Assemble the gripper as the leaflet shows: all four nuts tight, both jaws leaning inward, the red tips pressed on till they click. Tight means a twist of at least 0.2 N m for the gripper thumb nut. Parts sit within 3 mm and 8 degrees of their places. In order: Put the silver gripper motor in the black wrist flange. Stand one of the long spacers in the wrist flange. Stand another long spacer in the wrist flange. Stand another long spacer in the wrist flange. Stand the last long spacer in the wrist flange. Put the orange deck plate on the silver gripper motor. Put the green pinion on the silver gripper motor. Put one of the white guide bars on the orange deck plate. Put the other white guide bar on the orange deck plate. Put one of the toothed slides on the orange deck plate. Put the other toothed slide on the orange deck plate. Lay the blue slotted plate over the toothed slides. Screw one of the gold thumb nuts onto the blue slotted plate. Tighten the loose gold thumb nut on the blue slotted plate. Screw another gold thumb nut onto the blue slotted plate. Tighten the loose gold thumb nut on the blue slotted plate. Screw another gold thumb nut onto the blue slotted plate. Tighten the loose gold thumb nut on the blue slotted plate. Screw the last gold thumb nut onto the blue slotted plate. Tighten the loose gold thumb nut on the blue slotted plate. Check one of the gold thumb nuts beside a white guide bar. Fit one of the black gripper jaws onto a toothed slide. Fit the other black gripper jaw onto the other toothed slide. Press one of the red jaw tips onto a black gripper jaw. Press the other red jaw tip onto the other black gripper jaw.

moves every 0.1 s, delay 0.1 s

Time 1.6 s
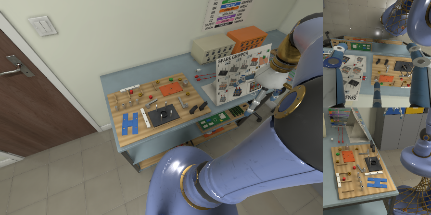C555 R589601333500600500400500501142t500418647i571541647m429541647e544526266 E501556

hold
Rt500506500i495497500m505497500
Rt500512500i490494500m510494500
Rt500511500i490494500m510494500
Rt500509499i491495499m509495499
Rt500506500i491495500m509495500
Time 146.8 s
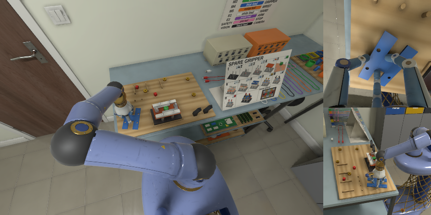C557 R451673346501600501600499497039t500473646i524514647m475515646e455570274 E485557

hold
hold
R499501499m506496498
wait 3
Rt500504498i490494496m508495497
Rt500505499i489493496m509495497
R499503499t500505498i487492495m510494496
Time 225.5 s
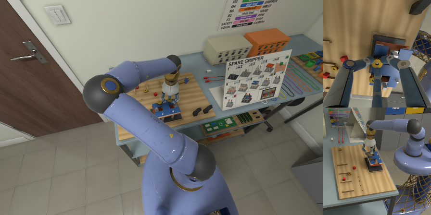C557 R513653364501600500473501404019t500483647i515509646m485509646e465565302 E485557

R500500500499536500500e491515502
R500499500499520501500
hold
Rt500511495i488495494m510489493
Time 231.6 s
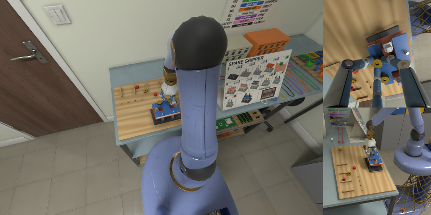C557 R512653364500600499442500418020t500482646i516509647m485509646e517533306 E485557

R500499500500514500500
R500499500500528500500
R500500500500542500500i486493493m511493494e490501498
R500500500500552500500t500511495i484493492m513491493
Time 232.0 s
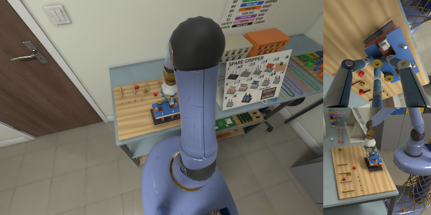C557 R512653364500600499415500447019t500482646i516508646m485509646e515534305 E485557

R500499500500556500500t500512495i483492491m514490492
R500499500500555500500t500514494i481491490m516490491
R500500500500555500500e487502498
R500500500500556500500i482491490
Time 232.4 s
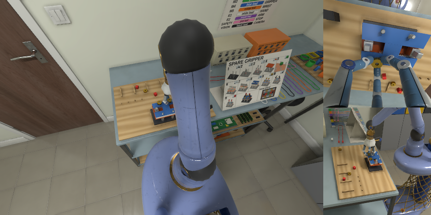C557 R512653364500600499404500529019t500482646i515508646m485509646e510534305 E485557

R500500500500556500500m516489491
R500499500500557500500
R500500500500556500500e484504497
R500500500500556500500
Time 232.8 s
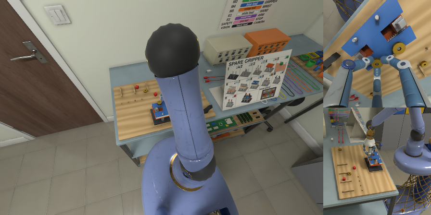C557 R512653364500600500459500591019t500482646i515508646m485509646e504536304 E485557

R500499499500556500500
R500500499500556500500e481506498
R500500500500556500500
R500500500500556500500
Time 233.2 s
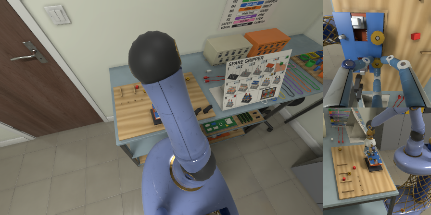C557 R512654364500600500543500590019t500483646i515509646m485509646e496539303 E485557

R500500500500556500500e478511497
R500500499500554500500
R500500499500546500500
R500500500500537500500m517488489
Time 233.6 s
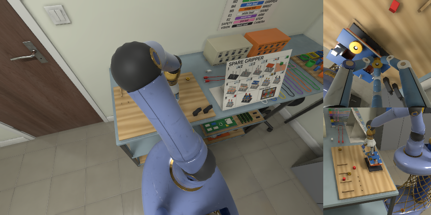C557 R512653364500600500594500533019t500482646i515508646m486511646e488543302 E485557

R500500500500523500500m514486490
R500500500500514500500
R500500500500509500500
R499500500500508500500
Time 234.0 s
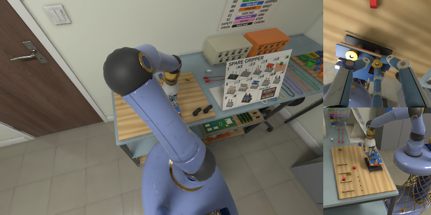C557 R513653364500600500600500507019t500482646i516508647m485510646e485545302 E485557

R499500500500508500500e493504499
R500500500500509500500i481493490
R500500500500509500500
R500500500500508500500
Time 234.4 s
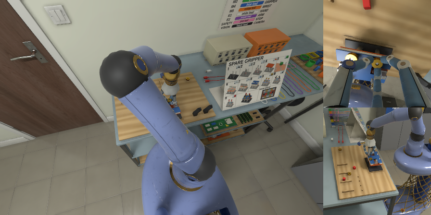C557 R512653364500600500600500494019t500483646i516508647m485510646e482547302 E485557

R500500500500508500500
R500499500500509500500
R499500500500509500500i480493490m514486490
R499500500500509500500
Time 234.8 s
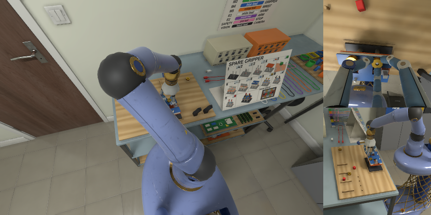C557 R512653364500600500598500481019t500483646i516508647m485510646e481548302 E485557

R500499500500509500500
R500500500500509500500
R500500500500509500500
R500500500500509500500i479495490m514485490
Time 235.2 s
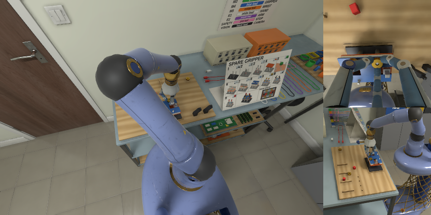C557 R512653364500600500595500469019t500483646i516507647m486509646e480549302 E485557

R500500500500509500500
R500500500500508500500
R500500500500509500500
R500500500500509500500
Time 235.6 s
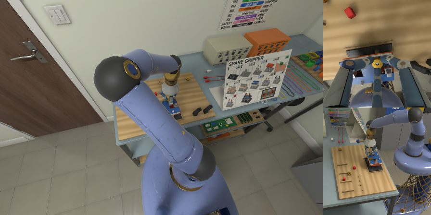C557 R512653364500600500590500457019t500483646i516507647m486509646e478550302 E485557

hold
Ri478497490m513484490
hold
hold
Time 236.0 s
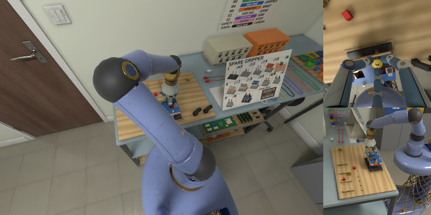C557 R512653364500600500588500453019t500483646i516507647m485509646e478550302 E485557

R500500500500505500500
R500500500500509500500
R500500500500510500500
R500500500500509500500i478498489
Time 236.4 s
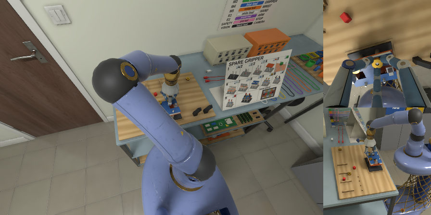C557 R512653364501600500584500445019t500483646i516507647m485509646e477551302 E485557

R500500500500509500500e494506501
R500500500500510500500
R500499500500510500500
R500500499500510500500i477499490
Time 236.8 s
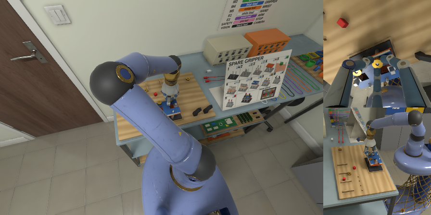C557 R512653364501600500576500434019t500483646i516507647m485509646e475553302 E485557

R500500499500510500500
R500499500499509500500
R500500500499509500500
R500500500500510500500i476500489
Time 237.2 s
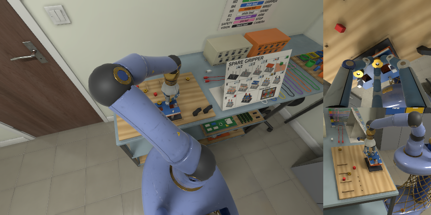C557 R512653364501600499566499425019t500483646i516509647m485509646e474555302 E485557

R500500500500510500500
R500500500500510500500i478495489m513483490
R500499500500510500500t501513493i482492490
R500499500500509500500t501513493i485488491m512483490
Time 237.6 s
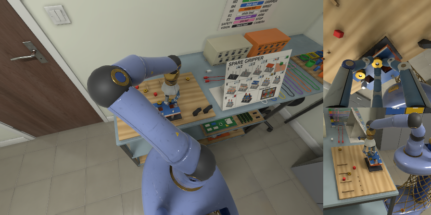C557 R512653364501600500555499416019t500482646i511515646m486509646e472556302 E485557

R500500500500509500500
R501500501500510500500t501514493i488486492m512487491
R501499501500510500500i488486492m512489492
R501500501500509500500i488485492
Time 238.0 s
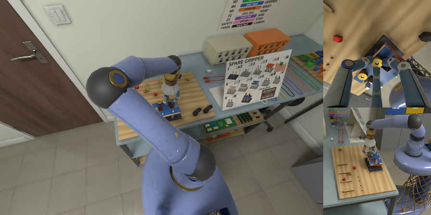C557 R512653363500600499543499410018t500481646i511514646m486506645e471557302 E485557

R501500502501509500500
R501500502501509500500i487485491
R501500502500506500500
Ri487484490
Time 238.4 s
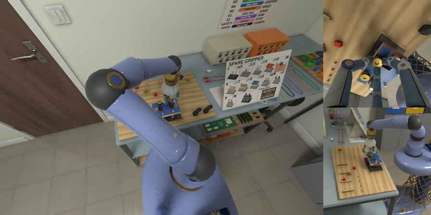C557 R512653363500600500533500405018t500481646i513512647m487507645e470558302 E485557

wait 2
R501500502t500508497i493492496m505494497
Rt500501500i499500500m500500501
Rt500499500i501500500m499500500
Rt500498500i501500500m498500500
Rt500498500i502500500
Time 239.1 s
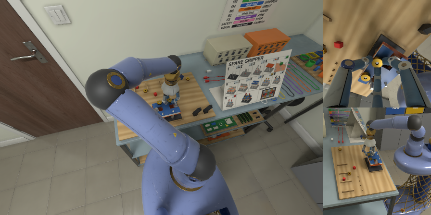C557 R512653364500600500532500405023t500479647i514514647m485510646e470558302 E485557

Rt500498500i502500500m498500499
Ri502500500
Rm499499499
hold
Rt500501500
R500498500
R500495500e498502498
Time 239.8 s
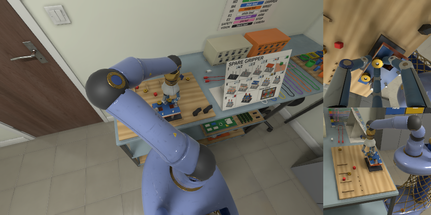C557 R512653364500600500532500405026t500478647i516514647m483509645e470558302 E485557

R500491500e498500496
R500487500
R501487500t500499500i502500500m499501501
R500491500i503499500m498502501
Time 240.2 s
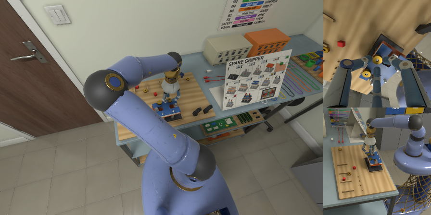C557 R512648364500600500532500405026t500478647i517514647m483509645e470557300 E485557

R500495500i503498500
R500497500
hold
Rm499500501
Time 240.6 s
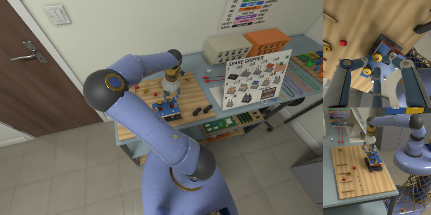C557 R512647364500600500532500405029t500478647i520512647m480511647e471556300 E485557

hold
Rm499500500
hold
R501500501500498500500t500496500i503501500m497502500
R502500503500495500500
R504500508500490500500m497502500
R507500512500483500500
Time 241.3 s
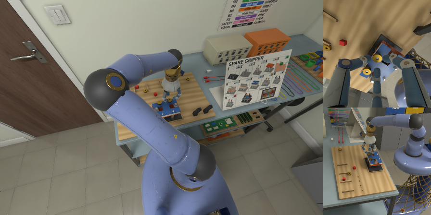C557 R513647365500600500537500407035t500474647i522513647m478513647e472556301 E485557

R511500517500476500500
R513499522500469500500
R515499526501464500500
R516500526501463500500e519498523
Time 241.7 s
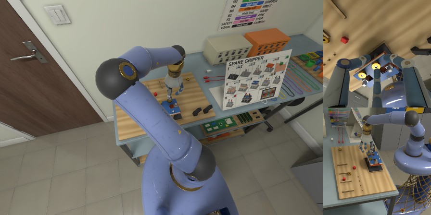C557 R518647373500600499571499430036t500474647i522513647m477513647e480553310 E485557

R516500526500462500500
R515500527500461500500
R516499527501461500500
R517499527501461500500
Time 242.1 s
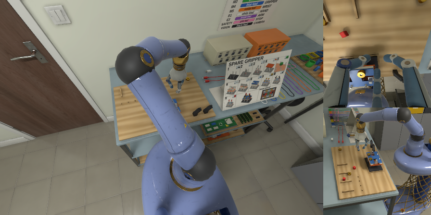C557 R524647385501600499598499481037t500474647i523513647m477513647e489554320 E485557

R516499527501462501500e521505520
R516500527501462501500
R516500527501461500500
R516499527501461500500
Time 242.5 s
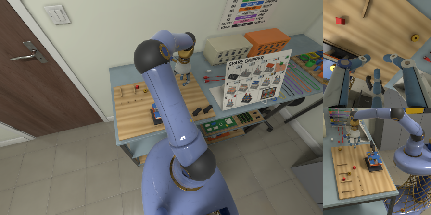C557 R531647397501600499592500539037t500474647i523513647m477513647e499556330 E485557

R516501527501462500500
R516503526501462500500
R516508526500462500500
R516514527500461500500e522520522
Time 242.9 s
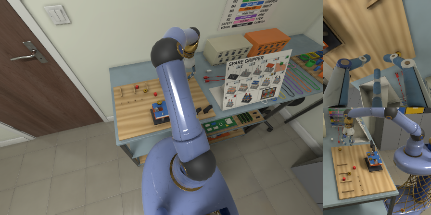C557 R538648409501600499555500584037t500474647i523513647m477513647e510562339 E485557

R515520527501462501500e521524522
R515524526501464501500
R514524523501467500500
R511520520501472500500
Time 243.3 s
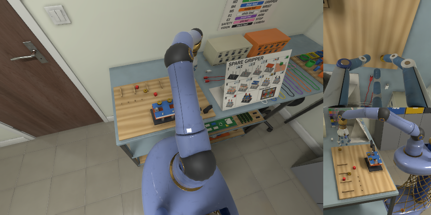C557 R545658420500600499501501600037t500474647i523513647m477513647e519574348 E485557

R507513514501480500500
R505507508501487500500
R503502504501493500500
R501500502
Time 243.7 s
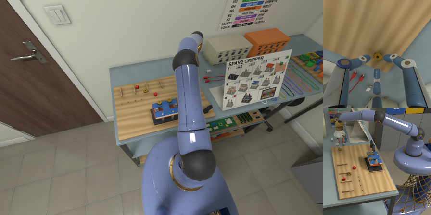C557 R548663426500600500474501597037t500474647i523513647m477513647e524579351 E485557

hold
R500500500500500500500
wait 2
R500505500
R500510501500500501500
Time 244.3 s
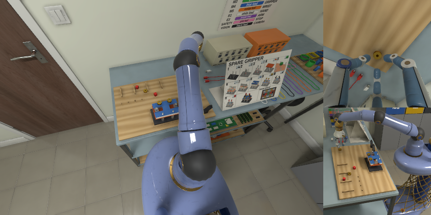C557 R548663426500600500473500596037t500474647i523513647m477513647e524580351 E485557

R500514501
R500516500
R500515499
R500513500
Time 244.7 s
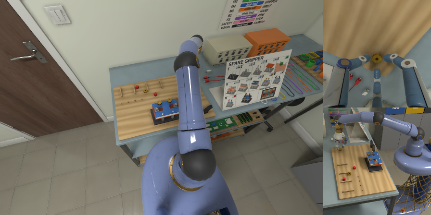C557 R548669426499600500473500596037t500474647i523513647m477513647e525583352 E485557

R500510500
R500506500
hold
hold
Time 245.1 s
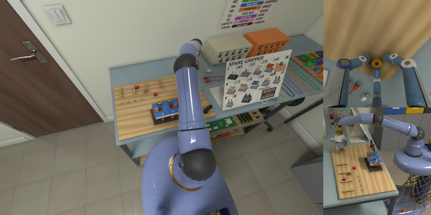C557 R548673426499600500473500596037t500474647i523513647m477513647e525584353 E485557

R500500500
hold
Rt500503500i497498500m503498500
Rt500506500i495497500m505497500
Ri495497500
Rt500506500i495497500m505497500
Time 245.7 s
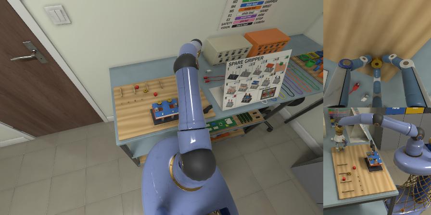C557 R548673426499600500473500596027t500479647i519511647m481511647e525584353 E485557

Rt500505500i495497500m505497500
Rt500506500i495497500m505497500
Rt500503498i496498498m503498498
Rt500508496i490494494m510495495
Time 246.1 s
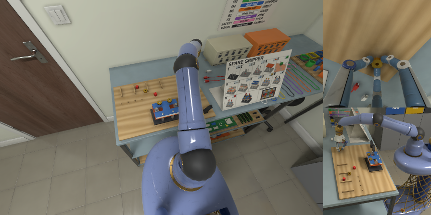C557 R548673426499600500473500596021t500482648i516509648m483510648e525584353 E485557

Rt500512493i484491490m515491491
Rt500513493i483490490m517490490
Rt500513494i484491491
R500496500
